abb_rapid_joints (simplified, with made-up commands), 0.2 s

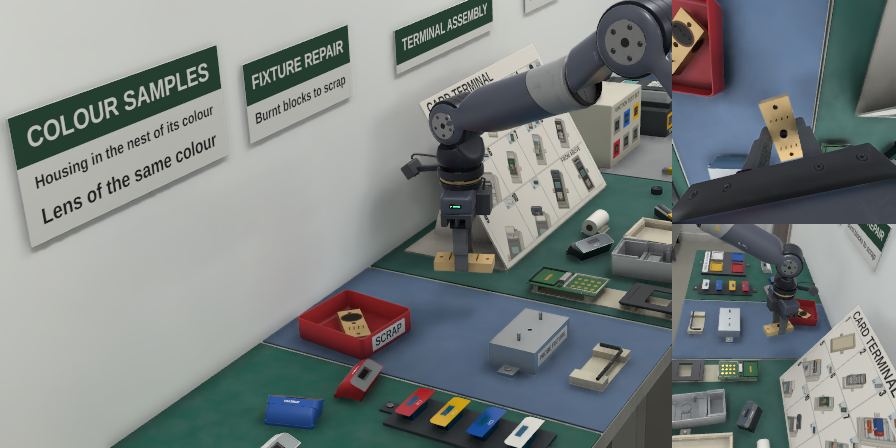R joints 20 56 57 0 68 -28, 608 -199 83, -1 0 -100, 15 -99 0, 35. Torso joints 458. Base. Camera 107 1318 792, 40 -84 -37, -91 -40 -7
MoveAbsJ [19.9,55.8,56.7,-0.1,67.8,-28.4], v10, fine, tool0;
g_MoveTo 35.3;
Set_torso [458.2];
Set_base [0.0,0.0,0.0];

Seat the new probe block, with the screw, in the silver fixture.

MoveAbsJ [18.5,50.5,66.4,0.2,63.6,-46.2], v300, fine, tool0;
g_MoveTo 0.0;
Set_base [0.0,-0.1,0.0];
